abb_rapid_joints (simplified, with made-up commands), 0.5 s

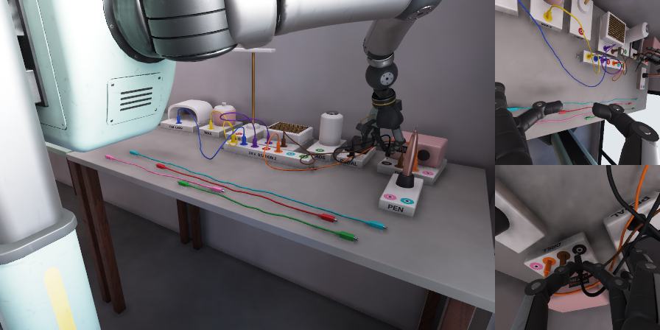R joints 102 40 -123 72 -56 -2 63, 707 -400 862, 33 -16 -93, 49 87 2, 7, tips 0 -10 145, 23 78 145, 0 14 147, -23 77 146. L joints 133 81 -121 126 -61 17 -124, 483 277 1023, 31 -46 -83, 0 -88 48, 40, tips 0 30 129, 23 -103 129, 0 -28 131, -23 -102 130. Torso joints 690. Base. Camera -255 -529 1180, 77 50 -39, 54 -84 -1
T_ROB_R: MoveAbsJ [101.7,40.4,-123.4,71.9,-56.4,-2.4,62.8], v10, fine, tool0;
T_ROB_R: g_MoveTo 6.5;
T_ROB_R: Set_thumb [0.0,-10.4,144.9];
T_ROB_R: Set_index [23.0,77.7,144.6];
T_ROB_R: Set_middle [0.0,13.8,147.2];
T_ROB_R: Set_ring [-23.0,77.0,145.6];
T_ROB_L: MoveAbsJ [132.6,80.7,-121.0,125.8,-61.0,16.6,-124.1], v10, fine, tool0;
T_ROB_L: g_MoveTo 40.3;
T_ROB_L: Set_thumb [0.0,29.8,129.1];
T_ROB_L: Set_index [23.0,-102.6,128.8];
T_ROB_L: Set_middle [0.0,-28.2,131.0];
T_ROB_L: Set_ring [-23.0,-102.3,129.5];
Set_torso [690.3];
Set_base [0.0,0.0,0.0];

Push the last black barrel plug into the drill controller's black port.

T_ROB_R: MoveAbsJ [99.7,39.8,-120.7,68.6,-57.3,-2.4,60.4], v30, fine, tool0;
T_ROB_R: g_MoveTo 0.0;
T_ROB_R: Set_thumb [0.0,-3.9,142.4];
T_ROB_R: Set_index [23.0,78.1,144.6];
T_ROB_R: Set_middle [0.0,2.1,143.3];
T_ROB_R: Set_ring [-23.0,79.0,144.5];
T_ROB_L: MoveAbsJ [132.7,80.7,-120.9,125.8,-61.1,16.7,-124.0], v10, fine, tool0;
T_ROB_L: g_MoveTo 40.5;
T_ROB_L: Set_thumb [0.0,30.1,129.7];
T_ROB_L: Set_index [23.0,-102.0,129.3];
T_ROB_L: Set_middle [0.0,-28.3,130.9];
T_ROB_L: Set_ring [-23.0,-102.6,129.4];
Set_torso [689.2];
Set_base [0.1,0.0,0.0];
